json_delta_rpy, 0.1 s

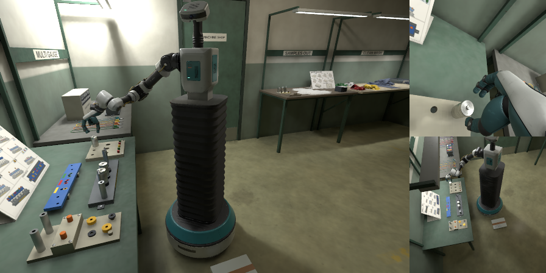R 361 -550 121, 0 0 -100, 28 -96 0, 48, tips 15 15 125, 24 78 125, 6 78 126, -10 40 66, -21 39 59. Base. Camera 1219 489 555, -87 -32 -38, -35 94 0

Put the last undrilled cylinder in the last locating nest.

{"arm": {"position": {"x": -0.3, "y": 1.0, "z": -0.9}, "grip": 0.51}}
